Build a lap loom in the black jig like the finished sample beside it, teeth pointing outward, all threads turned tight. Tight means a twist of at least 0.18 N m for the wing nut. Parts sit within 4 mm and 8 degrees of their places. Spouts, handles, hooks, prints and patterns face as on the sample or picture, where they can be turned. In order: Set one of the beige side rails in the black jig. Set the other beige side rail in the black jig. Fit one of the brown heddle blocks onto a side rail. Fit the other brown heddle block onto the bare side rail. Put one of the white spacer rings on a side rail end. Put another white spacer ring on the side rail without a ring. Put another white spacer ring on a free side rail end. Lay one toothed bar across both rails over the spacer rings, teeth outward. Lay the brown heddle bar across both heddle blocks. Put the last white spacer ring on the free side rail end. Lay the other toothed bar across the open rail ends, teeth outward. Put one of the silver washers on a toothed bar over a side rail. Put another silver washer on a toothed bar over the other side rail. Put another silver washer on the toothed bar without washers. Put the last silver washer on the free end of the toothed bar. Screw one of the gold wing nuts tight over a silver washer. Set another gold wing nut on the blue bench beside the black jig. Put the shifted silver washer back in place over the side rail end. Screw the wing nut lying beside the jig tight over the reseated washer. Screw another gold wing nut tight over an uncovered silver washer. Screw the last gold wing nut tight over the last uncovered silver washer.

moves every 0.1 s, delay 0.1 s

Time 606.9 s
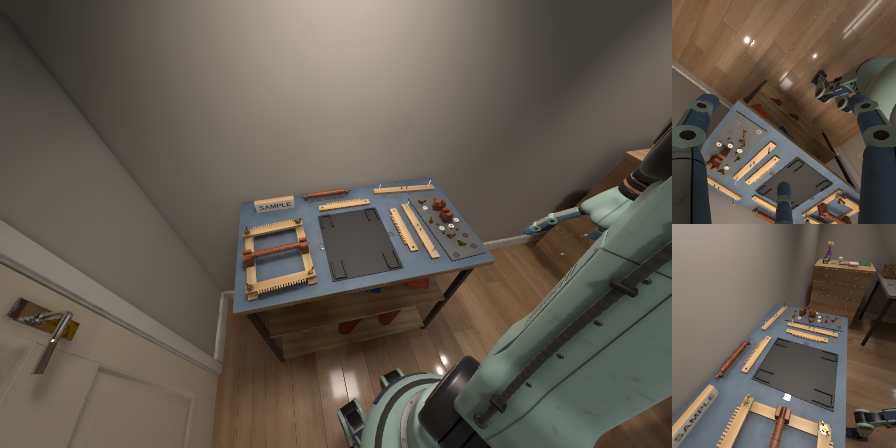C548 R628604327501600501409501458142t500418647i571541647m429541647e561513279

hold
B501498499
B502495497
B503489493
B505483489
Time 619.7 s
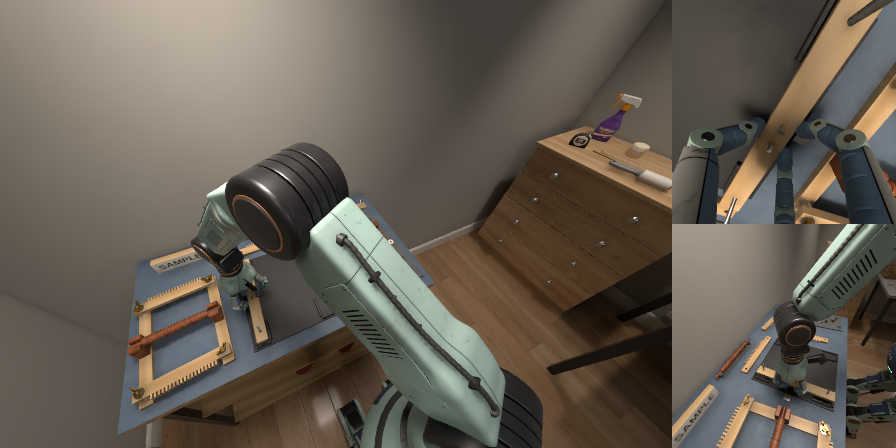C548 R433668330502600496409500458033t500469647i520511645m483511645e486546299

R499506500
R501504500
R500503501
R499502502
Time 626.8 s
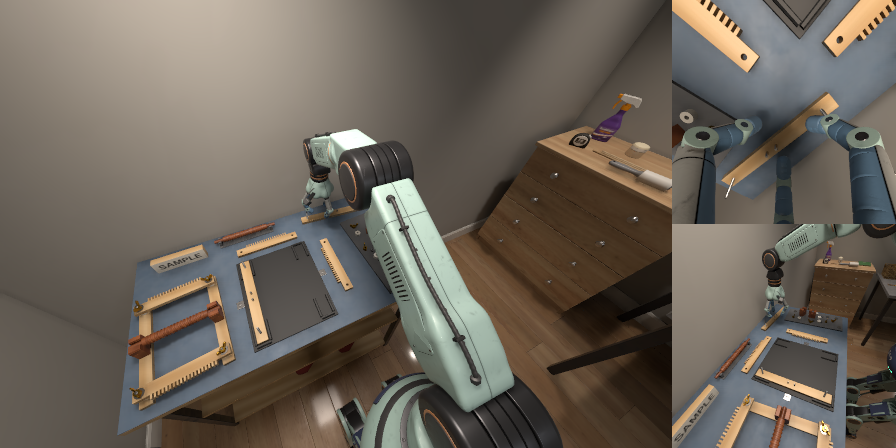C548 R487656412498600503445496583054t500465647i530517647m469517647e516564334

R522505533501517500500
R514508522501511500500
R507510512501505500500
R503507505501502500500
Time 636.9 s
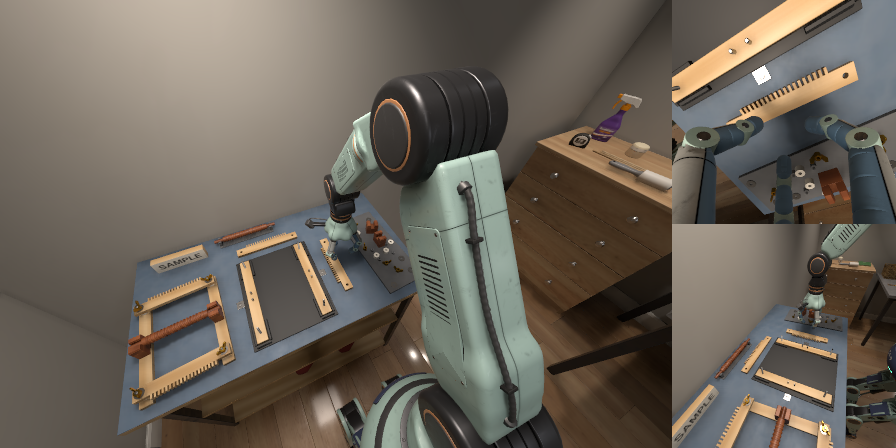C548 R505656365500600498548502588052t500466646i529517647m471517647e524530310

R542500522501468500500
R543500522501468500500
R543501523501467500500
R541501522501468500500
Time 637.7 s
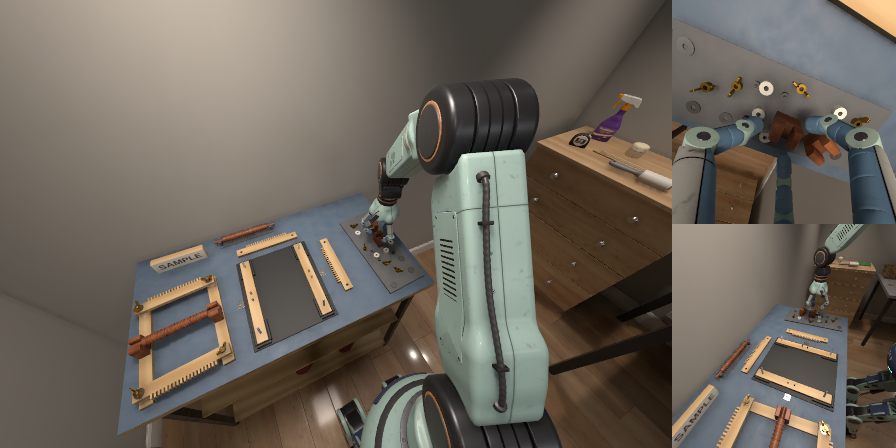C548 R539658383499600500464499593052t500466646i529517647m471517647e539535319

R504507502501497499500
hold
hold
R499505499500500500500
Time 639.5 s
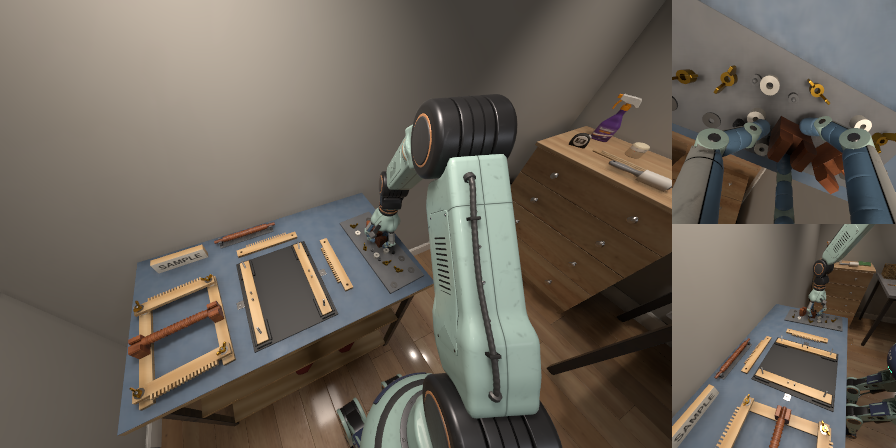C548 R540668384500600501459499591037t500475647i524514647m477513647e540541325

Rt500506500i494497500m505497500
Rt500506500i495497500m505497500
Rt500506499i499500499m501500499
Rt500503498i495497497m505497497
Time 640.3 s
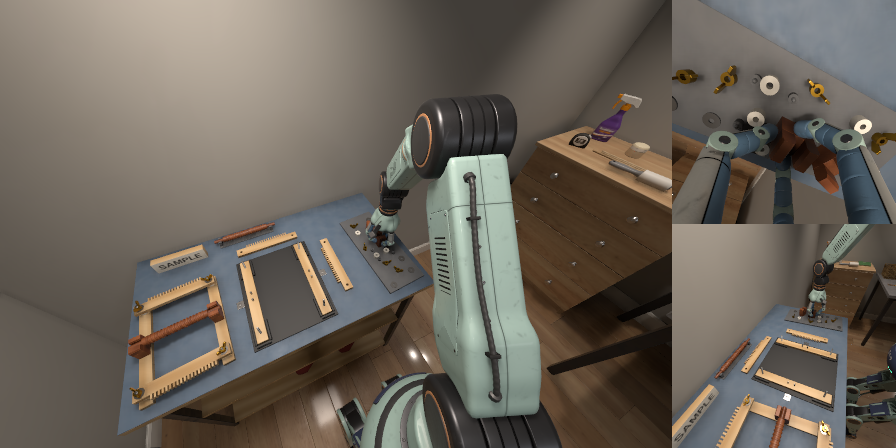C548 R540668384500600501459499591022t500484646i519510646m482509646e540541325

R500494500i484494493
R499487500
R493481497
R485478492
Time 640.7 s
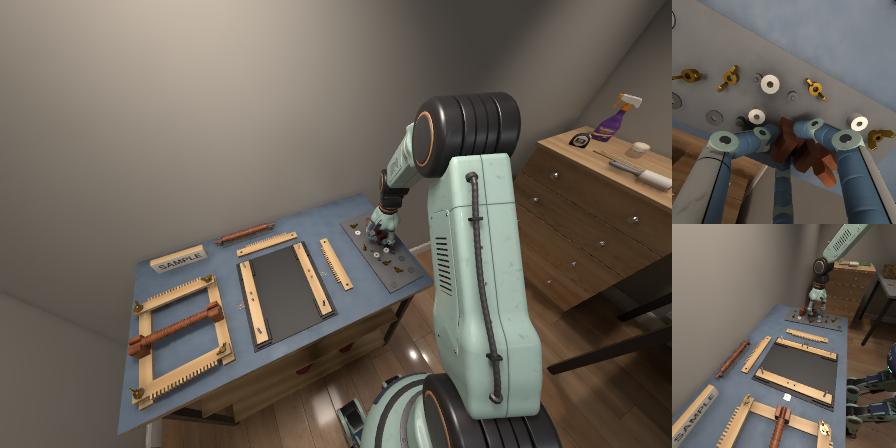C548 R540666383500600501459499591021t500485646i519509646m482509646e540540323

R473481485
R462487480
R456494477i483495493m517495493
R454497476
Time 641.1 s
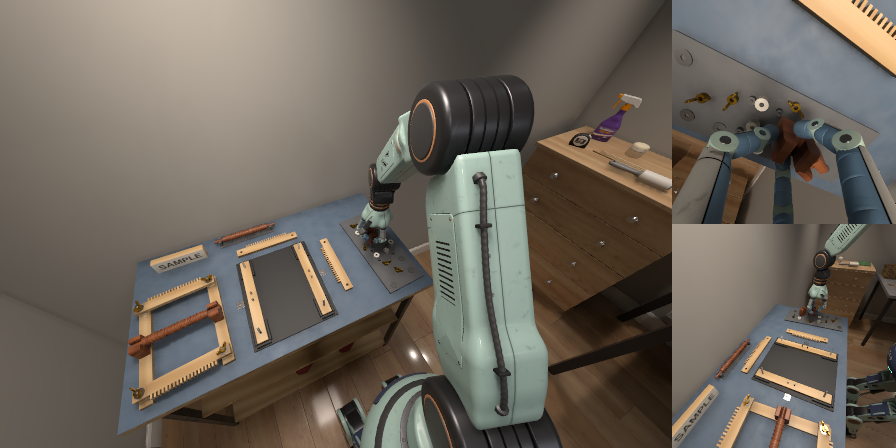C548 R529658378500600502459499591021t500485646i519509646m482509646e535533317

R453499476
R453500476
R454500475
R453500475
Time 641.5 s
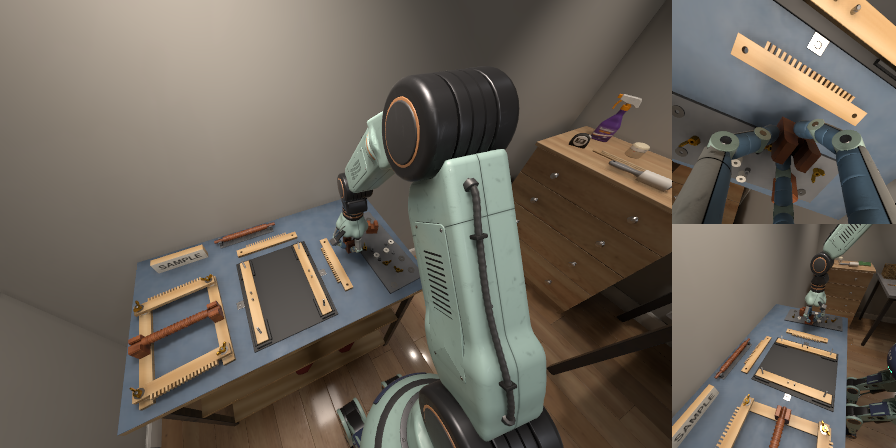C548 R509658367500600501459499591021t500486645i519510647m482509647e526531311

R453500475t500506497i483495492m517496492
R455500476
R454499476
R454500477
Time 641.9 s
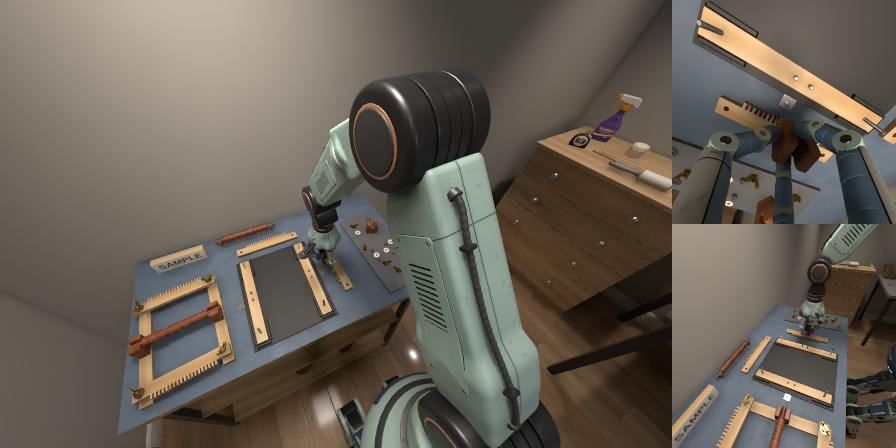C548 R489658356500600501459499591021t500486645i519510647m482510647e517530306

R453500476
R454500476
R454500475
R454500476t500505498i483496492
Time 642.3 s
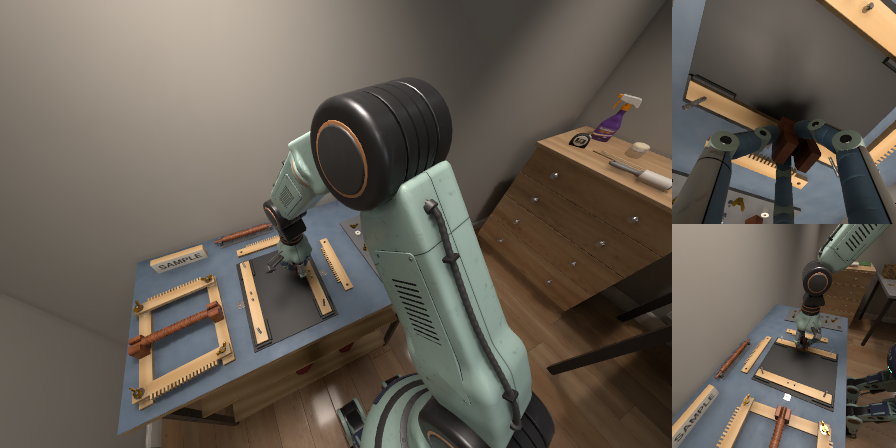C548 R468657346500600501459499591021t500486645i519510647m482510647e508531302

R454500476500499501500
R454501476
R457502478t500504498
R462504480m518496492
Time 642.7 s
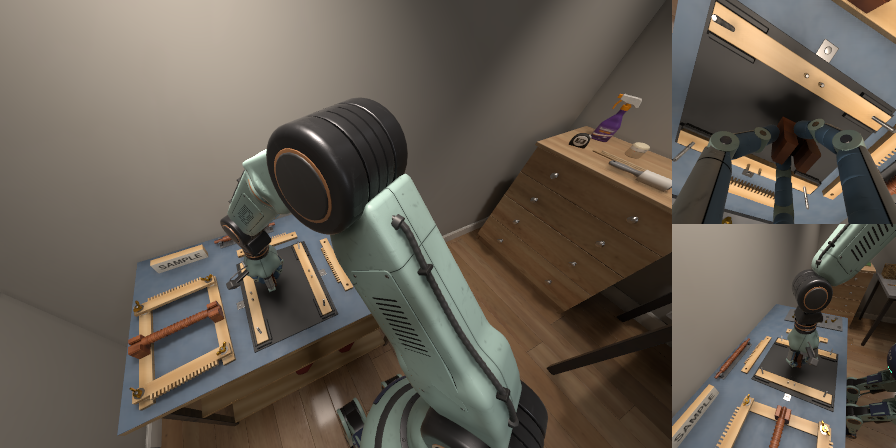C548 R448658336500600501458499591021t500486645i519510646m482510647e499535298

R474508486
R486510492
R494507497
Ri482496492
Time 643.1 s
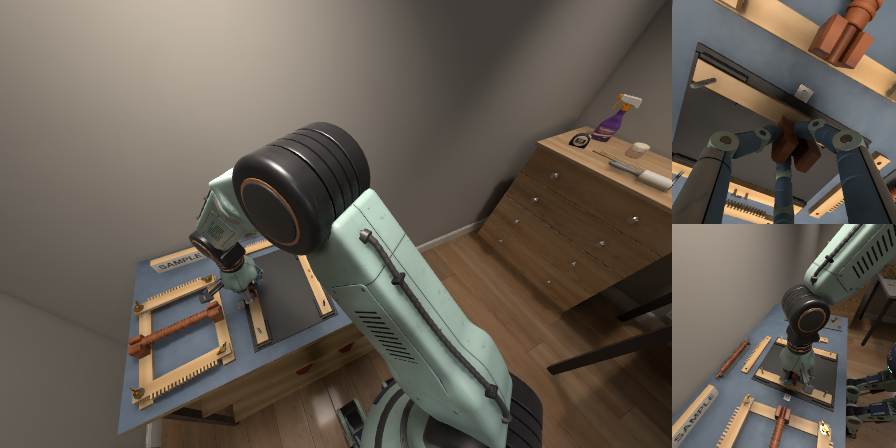C548 R436660329500600501458499591021t500486645i519510646m482510647e491539296

hold
hold
R502502499502500501500
R503505498503501502500t500503499m518497492
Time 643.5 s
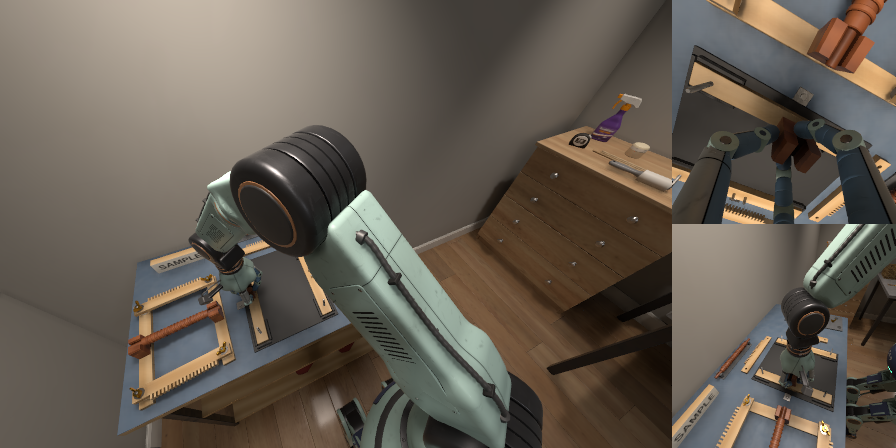C548 R436661329499600501458498591021t500486645i519510646m482510647e491540296

R502507498503501502500
R501509499
R500509500i482497492
R500508500
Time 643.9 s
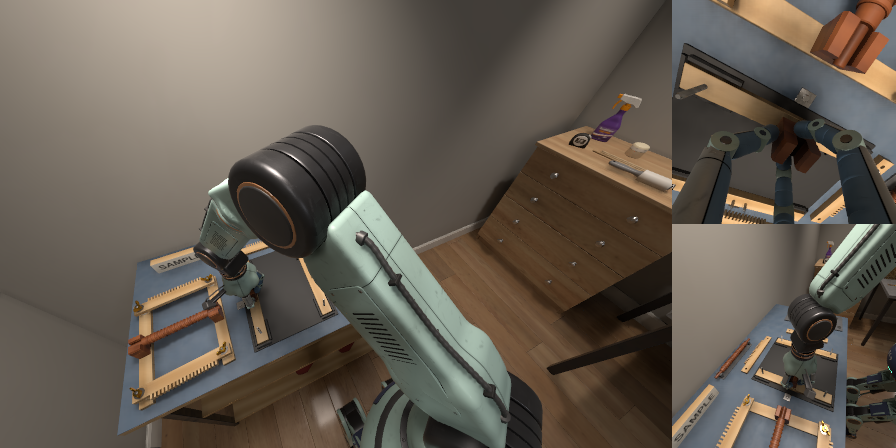C548 R437665328497600505459495591021t500485646i519510646m482510647e491539296

R500505500
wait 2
Rt500502499i491498496m509498496
Rt500499500i499500500m500499500
Rt500498500i502501500m498501500
Rt500496500i503502500m497502500
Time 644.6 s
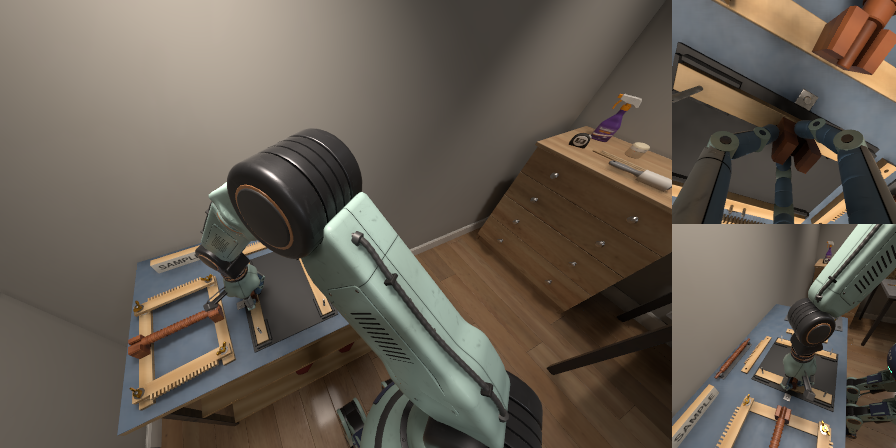C548 R436666328497600505459494591023t500485646i520511647m481510647e490540296

Rt500487501i508505500m492506500
Rt500486501i510507500m490507500
Ri506504500m494504500
Rt500495500i501501500m498501500
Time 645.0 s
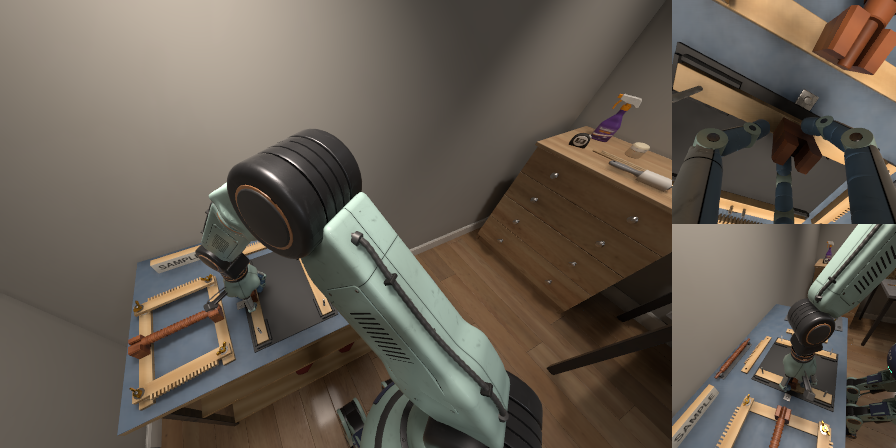C548 R437666328497600505459494591044t500472647i528516647m473515647e490541296

hold
hold
R500496500
R500489500
R501481501500499500500
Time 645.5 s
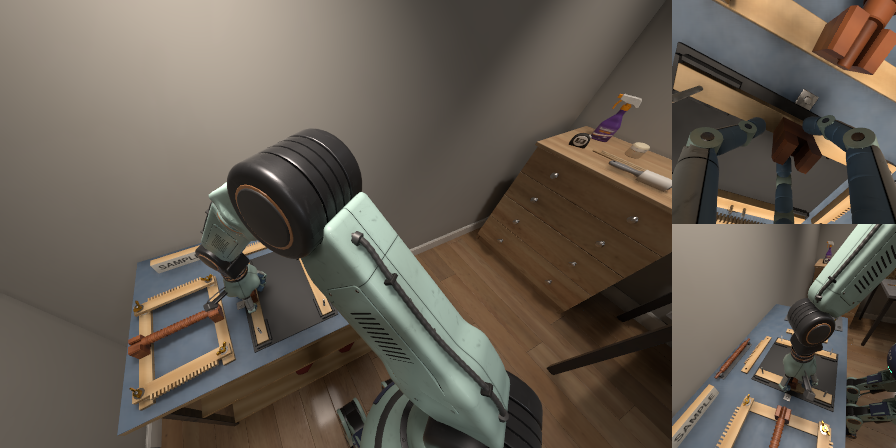C548 R437666328497600505459494591046t500469647i527516647m473516647e490540296

R503476502
R511477507500497500500
R522481516499492500500
R532488524499489499500
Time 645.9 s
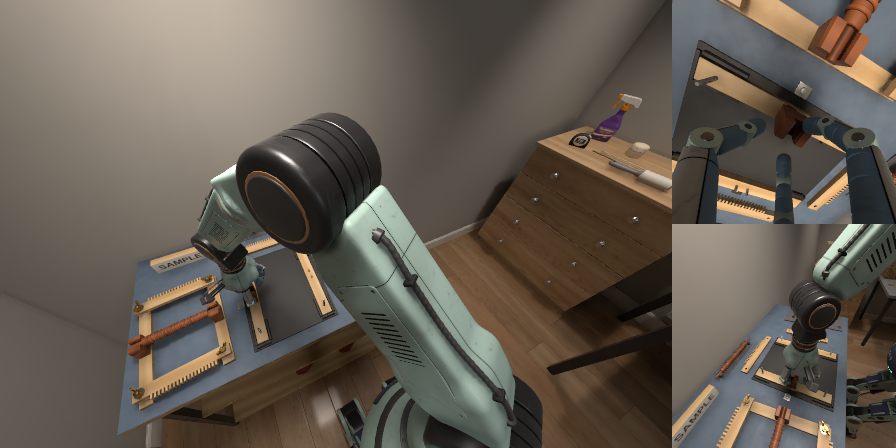C548 R439657330497600505457494590046t500469647i527516647m473516647e495535294

R538495529499487499500
R542499530500486499500
R543500531500486499500
R543499531500485499500
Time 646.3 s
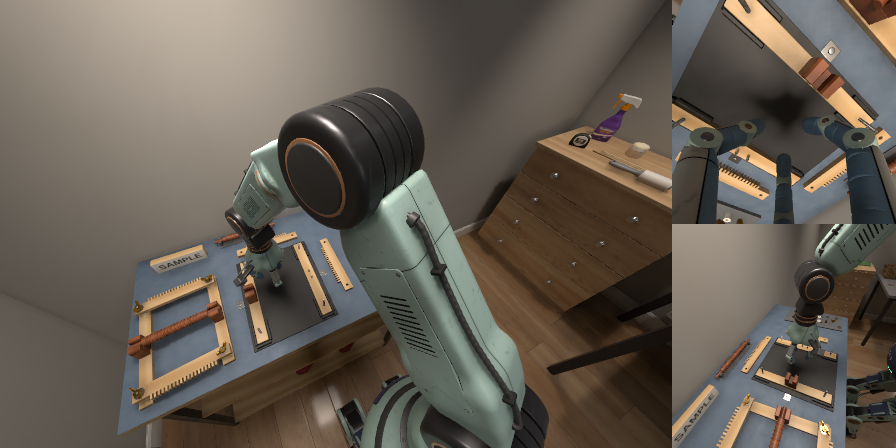C548 R454654341497600503441495580046t500469647i527516647m473516647e504531298

R542500531500485499500
R541500530500486499500
R542500530499486499500
R542500531500485499500
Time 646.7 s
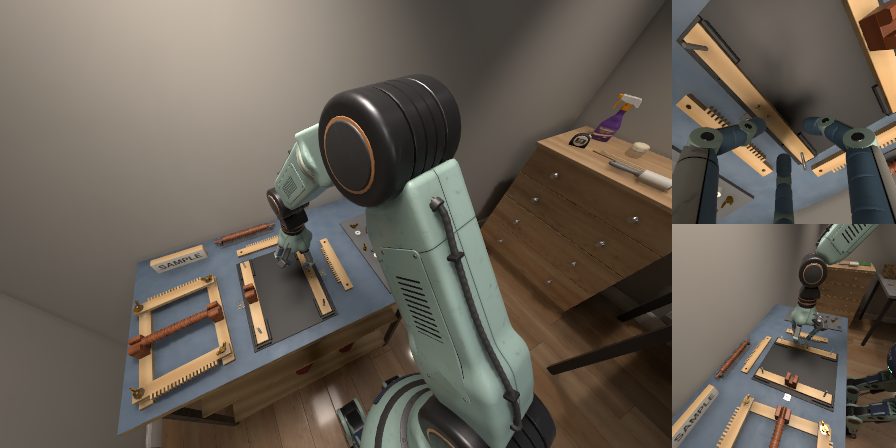C548 R473654355497600502425496566046t500469647i527516647m473516647e512530304

R542500531500485499500
R542500531500486499500
R543500531500486499500
R542500530500485499500
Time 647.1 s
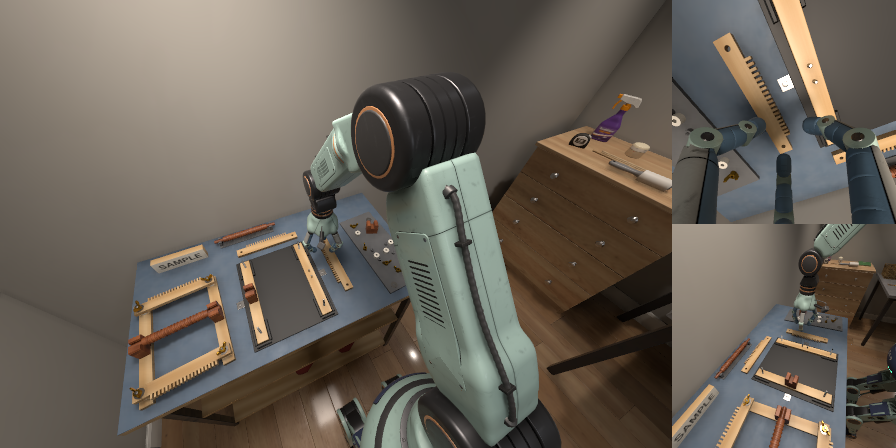C548 R491653368497600501412497548046t500469647i527516647m473516647e520532310

R542500530500485499500
R542500531501486499500
R542500531501486499500
R541500530500485499500
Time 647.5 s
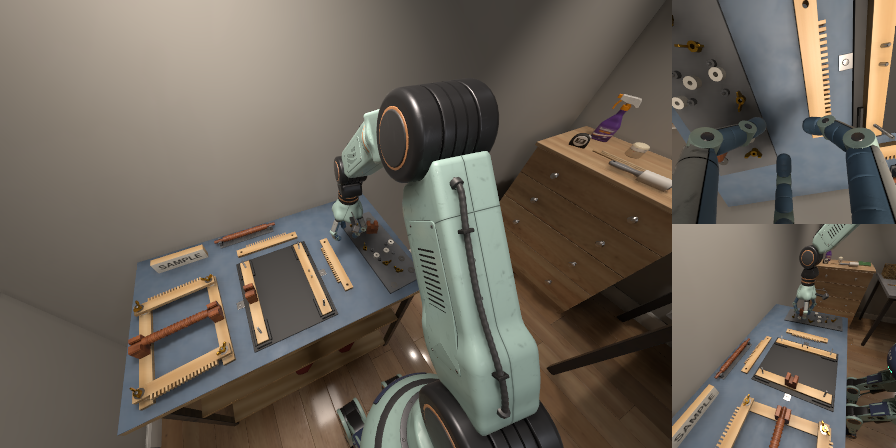C548 R510653381498600501404498528046t500469647i527516647m473516647e528535317

R541501531500485499500
R540505529501487499500
R536510526501488499500
R527513520501491499500
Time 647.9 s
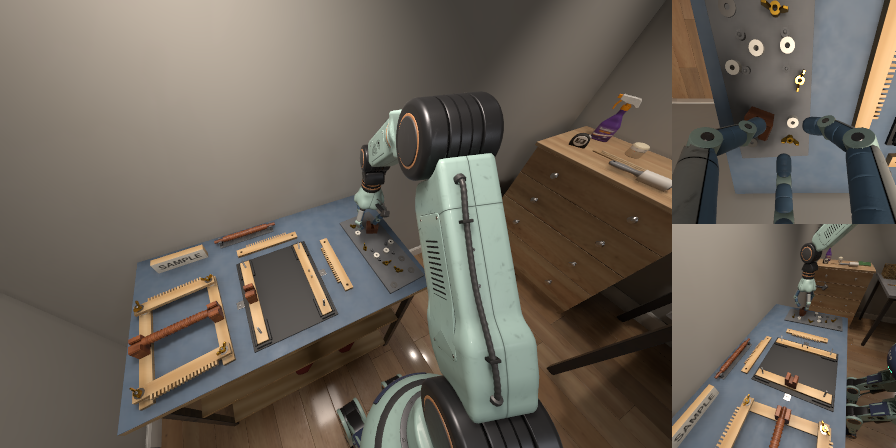C548 R528654394499600500400499507046t500469647i527516647m473516647e535541324

R515515511501495500500
R506512504501498500500
R502506501
hold
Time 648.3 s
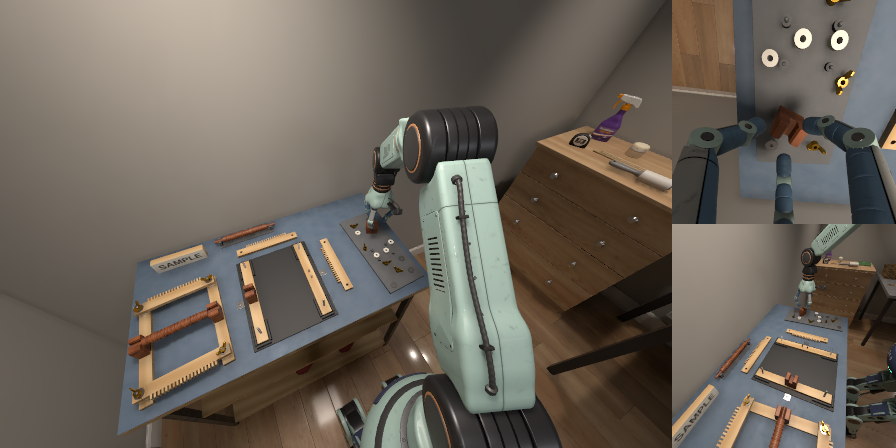C548 R536660400499600501400499497046t500469647i527516647m473516647e539547329

R499500500500500500500
hold
hold
R500505500
R500510500500499500500
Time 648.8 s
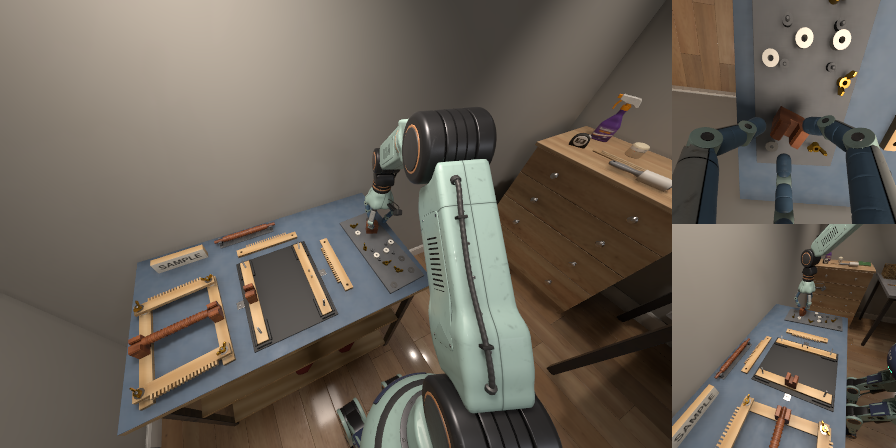C548 R536660400499600501400499497046t500469647i527516647m473516647e539547329

R500514500
R500515500
R500514500500499500500
R500510500
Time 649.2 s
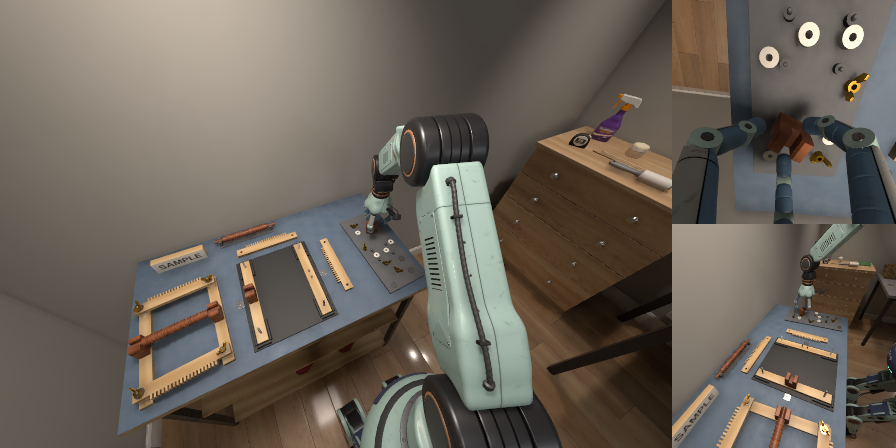C548 R536666400499600501400499496046t500469647i527516647m473516647e539550331

R500505499
hold
R500500500
hold
Rt500505500i496497500m505498500
hold
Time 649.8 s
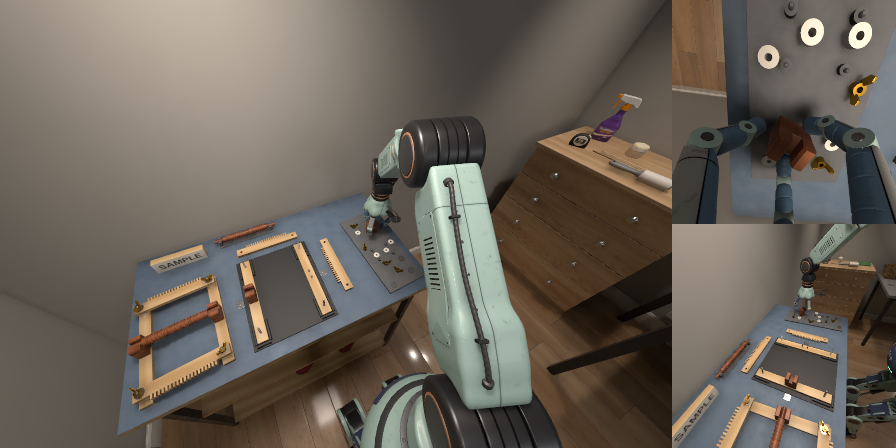C548 R536668400499600501400499495046t500469647i527516647m473516647e539551332

Rt500505500i496497500m505497500
Rt500505500i495498500m504497500
Rt500505500i495498500m504497500
Rt500505500i495498500m505497500
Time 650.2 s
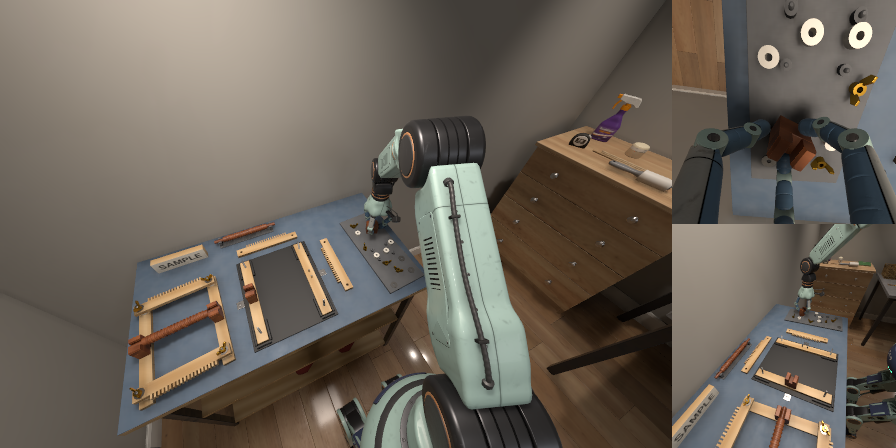C548 R536668400499600501400499495035t500475647i523513647m478513647e539551332

Rt500505500i495497500m505497500
Rt500505500i499500500m501500500
Rt500501500i498499499m502499499
Rt500504497i492496496m508496496
